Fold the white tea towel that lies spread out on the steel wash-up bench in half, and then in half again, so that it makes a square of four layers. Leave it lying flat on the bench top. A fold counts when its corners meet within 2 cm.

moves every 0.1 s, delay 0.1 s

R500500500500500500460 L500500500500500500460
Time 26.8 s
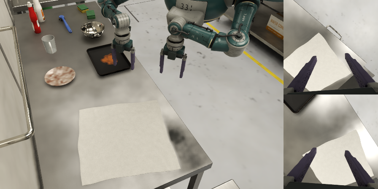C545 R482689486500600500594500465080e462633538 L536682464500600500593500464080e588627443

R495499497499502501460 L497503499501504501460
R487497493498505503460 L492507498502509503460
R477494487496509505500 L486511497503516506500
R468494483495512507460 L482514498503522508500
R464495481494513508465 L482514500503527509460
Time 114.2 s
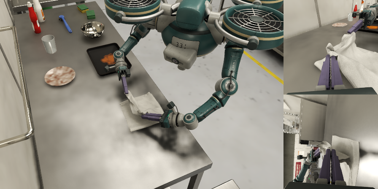C545 R483729478518533407488594531002e502688575 L503731444413533537539500592002e597688451

R495511498504505499500e488493502 L495507498499496497500
Re495496501
hold
R500499500501500500500
hold
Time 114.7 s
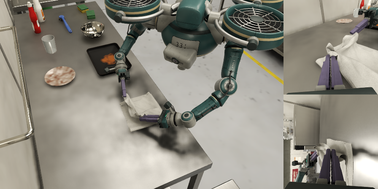C545 R482732477515536408490593535002e498686575 L502733443413536533535499594002e597688452

R500500500500500500500
R502496501498497501500 L503497501500501501500
R506489503495493503500 L508490503500504503500
R512482505492488505500 L514483506500508504500
R520475508489483506500 L520477508501511506500
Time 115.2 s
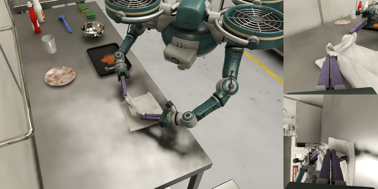C545 R484728478521532408484594529002e499686576 L505730445414533538540501591002e599688450

R526470511486480508500 L524475510500514508500
R530468513484479510500 L527475512498517509500e511492492
R533469514484480511500 L527476513495519510500
R536470515485481512500 L527478512493520511500
R539472517484482513500 L526481511492521511500
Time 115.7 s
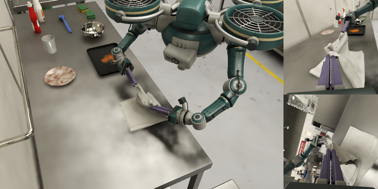C545 R500713485548516414462592496002e502684578 L518717450424523560564514576002e605685447

R540475518483483514500 L527484511491522512500
R541478518483484514500e521501503 L526487512489522512500
R542481518483484516500e531508499 L526489512488521513500
R541487518482484517500e532509496 L526491512487521514500
R538492517482485517500e522504497 L525494511487521515500
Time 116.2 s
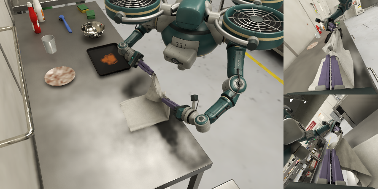C545 R521702493568509427445571457002e515685579 L532711455445522581580542542002e602681444

R533497515484486516500e513500500 L522497510487519515500
R528501513488487514500e508499501 L519500509489516514500
R521504510491490512500e505499500 L516502507491512512500
R514506507493493510500 L511503505493509510500
R508506504495495506500 L507503503495506507500
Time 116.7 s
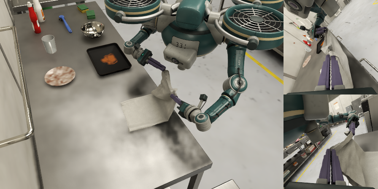C545 R534703499578513439441546434002e520685579 L541711459462527589574566512002e602679444

hold
R500501500500499501500
hold
hold
L500500500
